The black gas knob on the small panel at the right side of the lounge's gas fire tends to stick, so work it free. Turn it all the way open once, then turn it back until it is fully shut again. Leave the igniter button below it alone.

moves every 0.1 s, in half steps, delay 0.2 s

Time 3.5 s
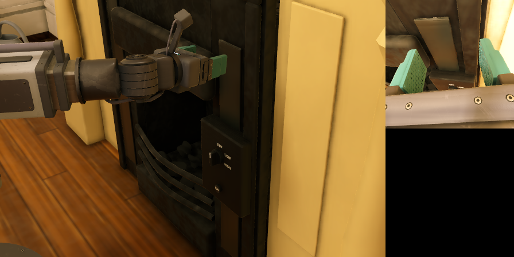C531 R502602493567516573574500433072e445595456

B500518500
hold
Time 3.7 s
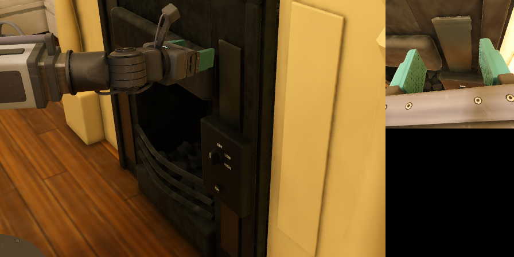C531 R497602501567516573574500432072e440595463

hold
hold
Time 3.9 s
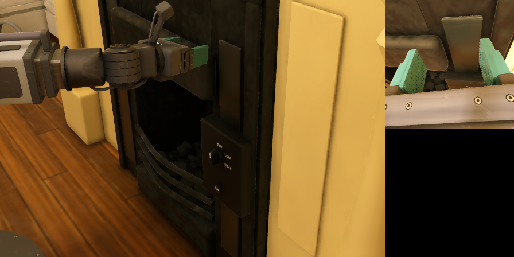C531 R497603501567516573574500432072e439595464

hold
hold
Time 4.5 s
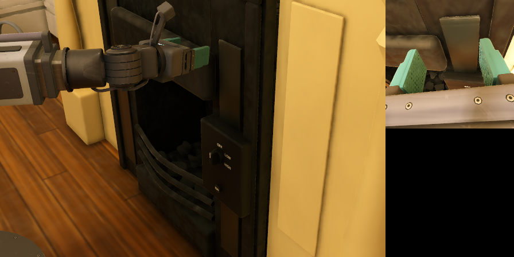C531 R497603500567516573574500432072e440595464

R500530500e500530500
R500538500e500540500
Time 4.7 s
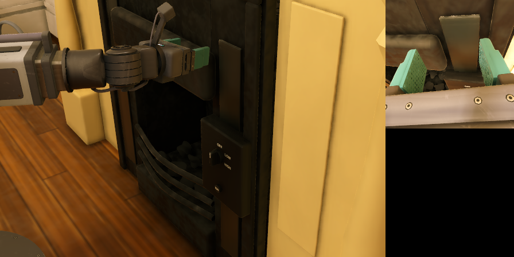C531 R497604501567516573574500432072e440596464

R500546500e500544500
R500554500e500548500
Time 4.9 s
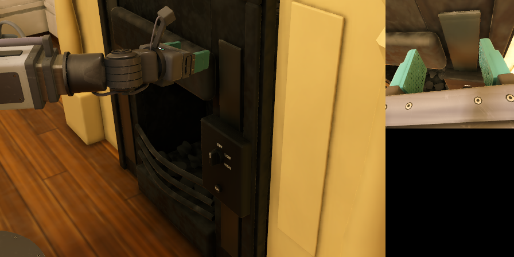C531 R497608501567516573574500432072e440600464

R500564500e501552501
R500562500e501552501
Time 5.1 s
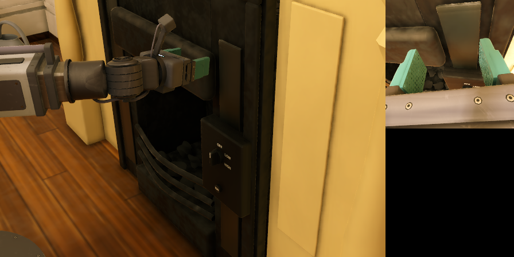C531 R497611501567516573574500432072e440604464

R500560500e500550500
R500558500e500550500
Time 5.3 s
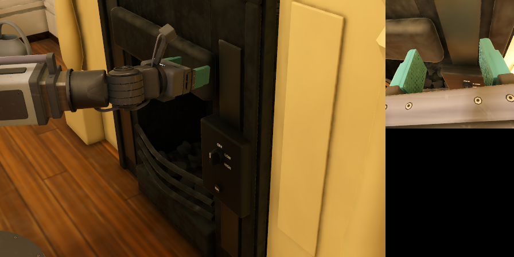C531 R497617501567517573574500432072e440609464

R500556500e500550500
R500556500e500550500
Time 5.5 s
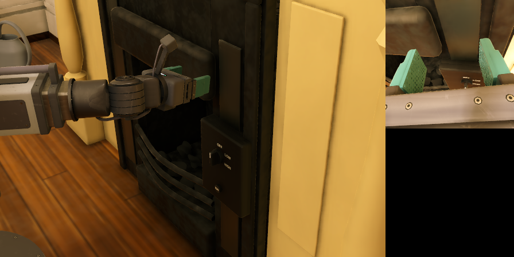C531 R497623501566518573574500432072e440615464

R500556500e500550500
R500556500e500550500
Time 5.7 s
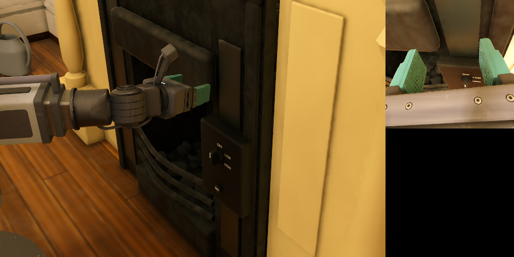C531 R497627501566518573574500432072e440619464

R500556500e500550500
R500556500e500550500
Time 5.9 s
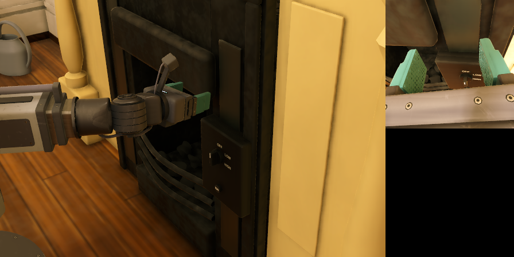C531 R497632501566518573574500432072e440625464

R500556500e500550500
R500556500e500550500
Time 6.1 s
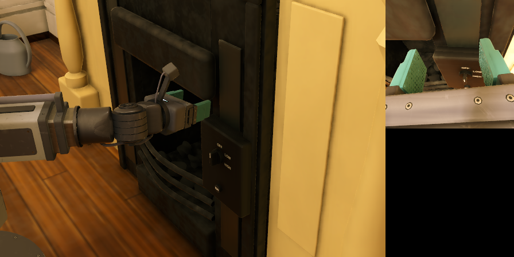C531 R497637501566517573574500432072e440629464

R500556500e500550500
R500556500e500550500
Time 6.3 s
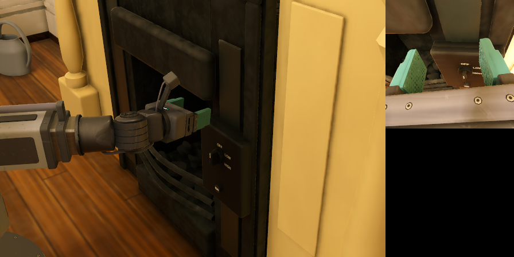C531 R497642501566517573574500432072e440634464

R500560500e500550500
R500558500e500552500
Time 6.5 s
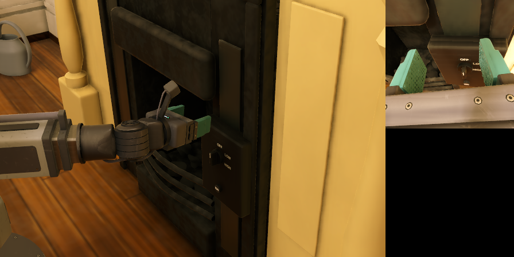C531 R497648501566517573574500432072e440639464

R500558500e500550500
R500556500e500552500
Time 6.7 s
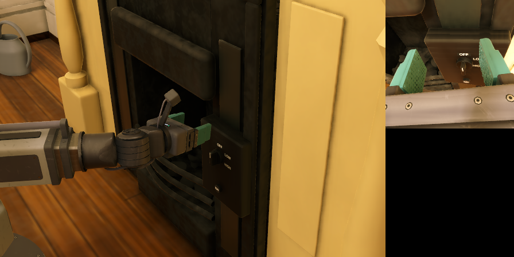C531 R497652501566518573574500432072e440644464

R500556500e500550500
R500556500e500550500
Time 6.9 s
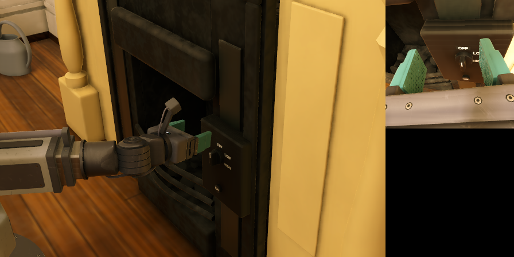C531 R497657501566518573574500432072e440649464

R500556500e500550500
R500556500e500550500
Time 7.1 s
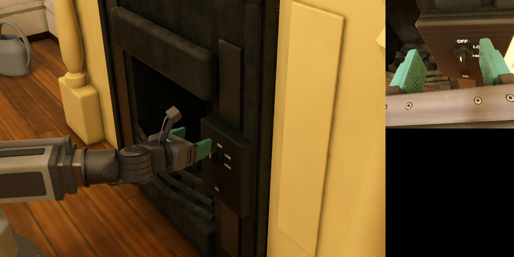C531 R497662501566518573574500432072e440654464

R500554500e500552500
R500550500e500550500
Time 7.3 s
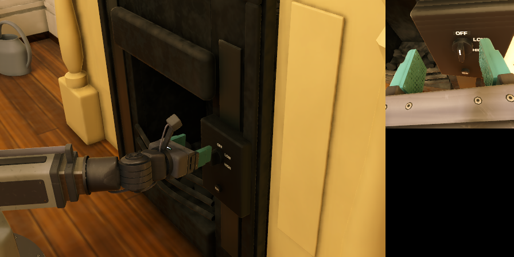C531 R497667501566518573574500432072e440659464

R500542500e500548500
R500532500e500536500
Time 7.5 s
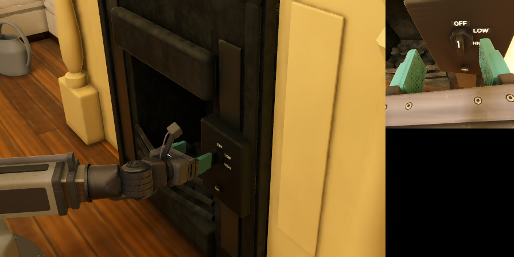C531 R497672501567517573574500432072e440664464

R500520500e500522500
hold
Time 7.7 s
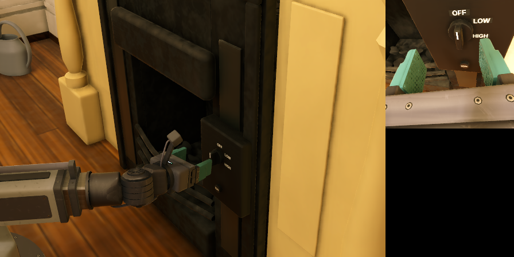C531 R497676501567516573574500432072e440668464

hold
hold
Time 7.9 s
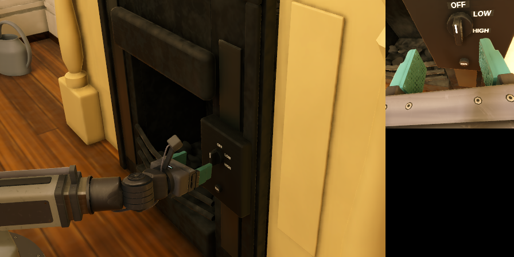C531 R497677501567516573574500432072e440670464

R514498506500512500468
R528498515501524499460
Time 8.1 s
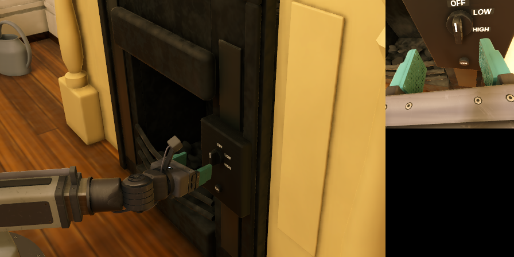C531 R497677501567516573574500432072e440669464

R533500518500532500460
R530500516500534500460
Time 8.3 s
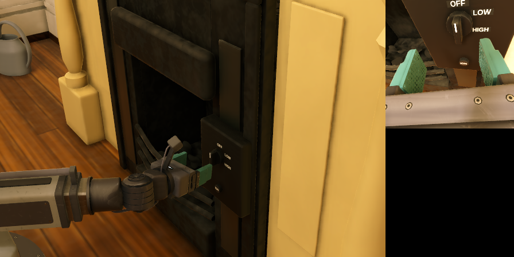C531 R498677501570516570571500429072e440669466

R529500517500526500462
R530498518501514499500
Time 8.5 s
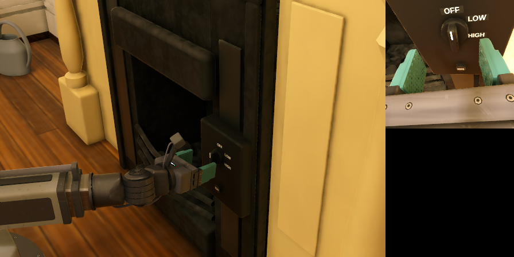C531 R502677503577516562563500422063e439669471

R526500517
R518500511
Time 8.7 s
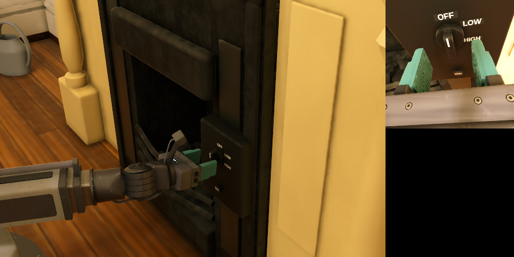C531 R504677505582516556556500417045e441669474

R508500506
hold
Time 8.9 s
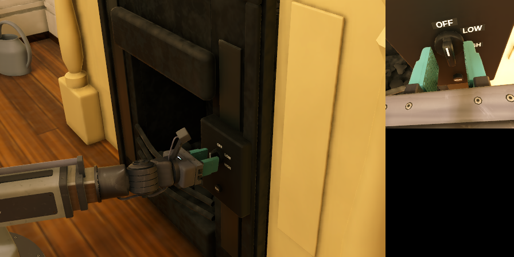C531 R507677506582515555556500417030e443669475

R500500500500500500470
R500502500
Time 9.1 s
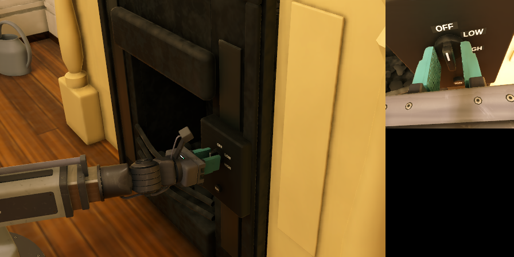C531 R508677507582515555556500417030e443669475

R501500501
R501500501
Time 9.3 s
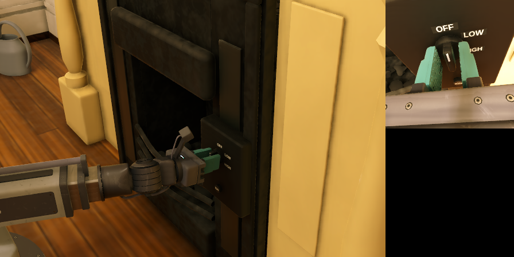C531 R508677507582515555556500417012e443669475

hold
hold
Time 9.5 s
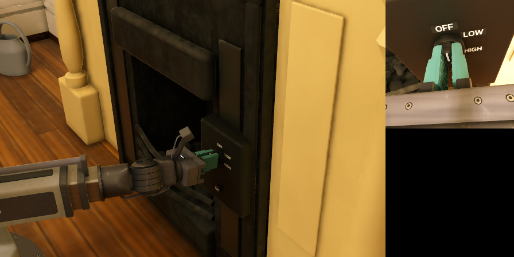C531 R508677507582515555556500417010e443669475

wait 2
R501500501514504509500
R501500501533508521500
R501500501561512539500
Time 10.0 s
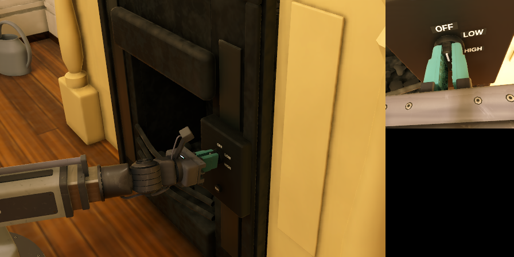C531 R508677507582515555556502417010e443669475

R501500501583518555500
R501500501596522564500
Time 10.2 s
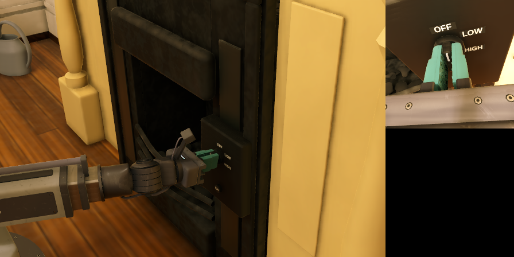C531 R508677507582515556554515417010e443669475

R501500501600522568500
R501500501603522568500
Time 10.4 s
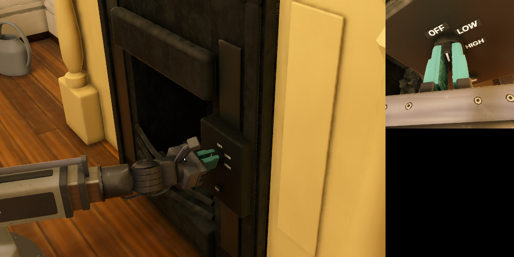C531 R508677507581515556544547424011e443669475

R500500500603522571500
R500500500603524571500
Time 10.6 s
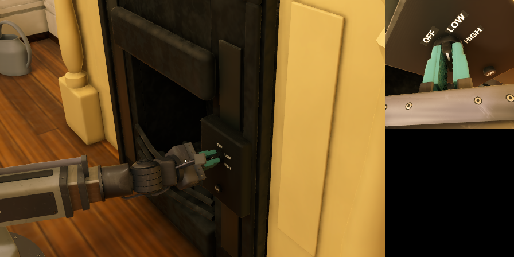C531 R508677507581515556526577442011e444669475

R500502500602522570500
R499502499592520562500
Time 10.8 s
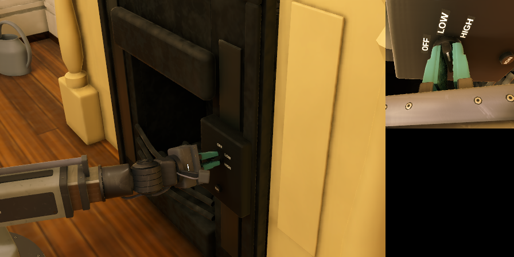C531 R508677507581515556503595470012e444669475

R499502499576516553500
R499502499554512538500
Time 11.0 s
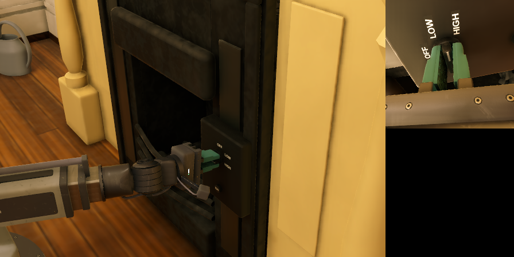C531 R508677507582515556476597509012e444670475

R500502500534508526500
R500502500518504516500
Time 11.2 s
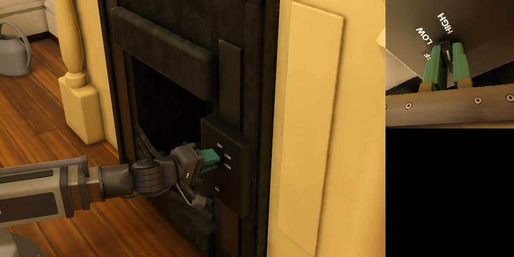C531 R508677507582514555467591526012e443670475

hold
hold
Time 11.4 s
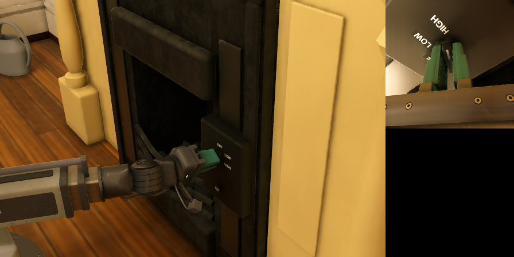C531 R508677507582514555462585535011e443670475

hold
R500502500490498495500
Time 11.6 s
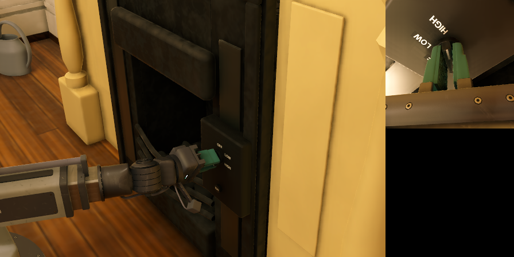C531 R508677507582515555461585535012e443669475

R500502500472494482500
R500502500441488462500
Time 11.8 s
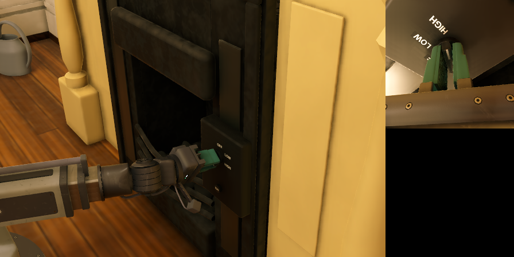C531 R508677507582515554462586534011e443669475

R500502500416482447500
R500502500401478436500
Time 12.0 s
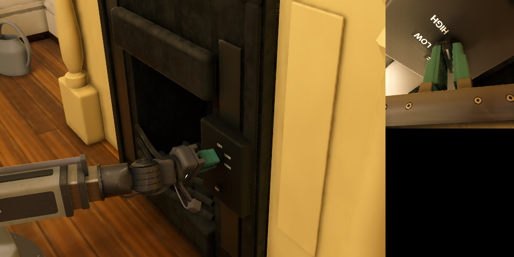C531 R508677507583515554467591526012e443669476

R500502500397478432500
R499500499394478432500
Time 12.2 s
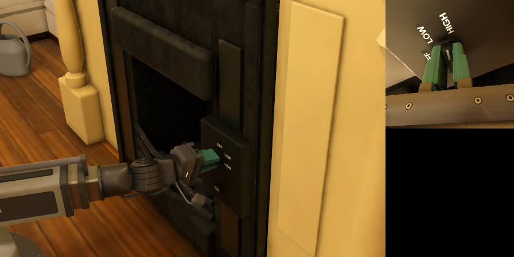C531 R508677507583515554484599496012e443669476

R500500500394478432500
R500500500395480433500
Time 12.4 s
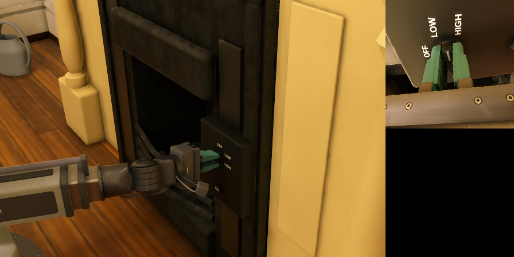C531 R508677507583514554508593463012e443670475

R501500501397482432500
R501502501409484439500
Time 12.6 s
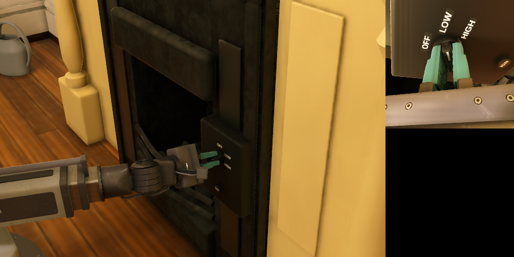C531 R508677507582515555535563431011e443669475

R501502501423488448500
R503502503444492462500
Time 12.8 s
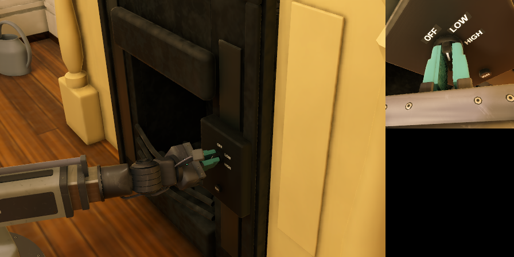C531 R508677506582515555547539420011e443669475

R503502503461494476500
R503502503481498488500
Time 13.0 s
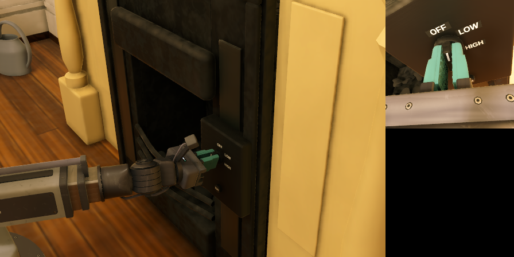C531 R508677507582515555554511417010e443670475

hold
hold
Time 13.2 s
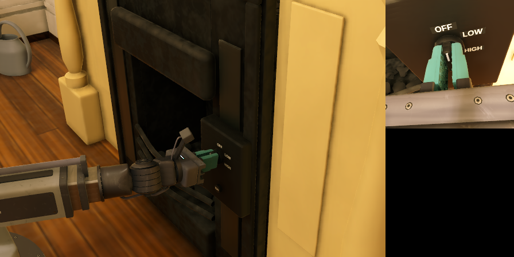C531 R508677507582515555556500417010e443670475

R501502501492500497514
hold
hold
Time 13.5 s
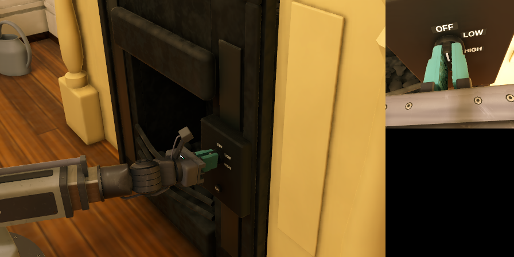C531 R508677507582515555556500417010e443670475

hold
hold
R501500501496500498500
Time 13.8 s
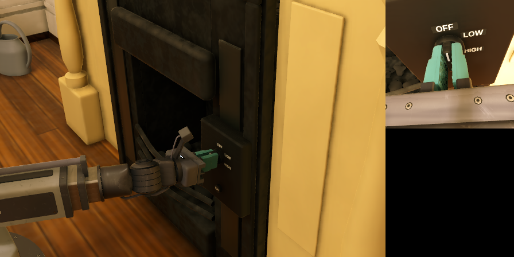C531 R508677507582515555556499417014e443670475

R499500499499500499526
R485500489
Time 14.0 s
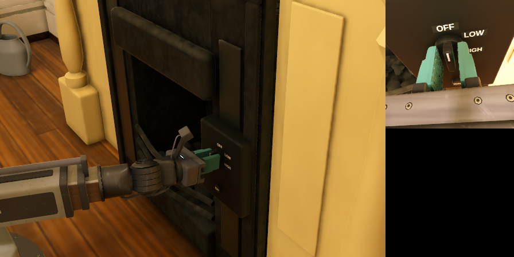C531 R508677507582515555556497417024e443670475

R471500480500498500540
R463500477500486500540
